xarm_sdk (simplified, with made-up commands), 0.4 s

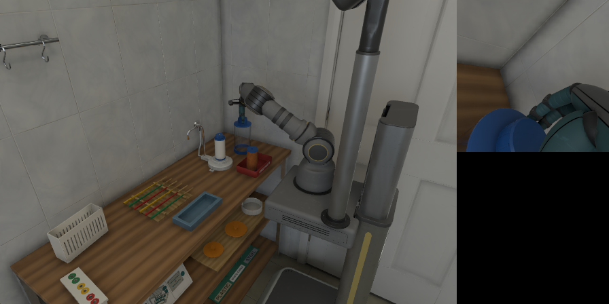R 537 -308 184, 0 0 -100, 56 -83 1, 41, tips 13 9 104, 18 62 105, 3 63 105. Base. Camera -166 954 783, 47 -74 -48, -85 -52 -2
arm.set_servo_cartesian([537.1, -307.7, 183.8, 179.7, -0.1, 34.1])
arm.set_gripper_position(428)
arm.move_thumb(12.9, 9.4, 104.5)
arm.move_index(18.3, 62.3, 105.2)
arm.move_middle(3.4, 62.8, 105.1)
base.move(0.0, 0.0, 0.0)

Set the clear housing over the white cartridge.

arm.set_servo_cartesian([537.4, -306.4, 212.4, 179.7, 0.0, 39.6])
arm.set_gripper_position(274)
arm.move_thumb(14.7, 34.6, 99.6)
arm.move_index(17.6, 45.8, 101.1)
arm.move_middle(3.9, 53.2, 102.7)
base.move(0.0, -0.1, 0.0)
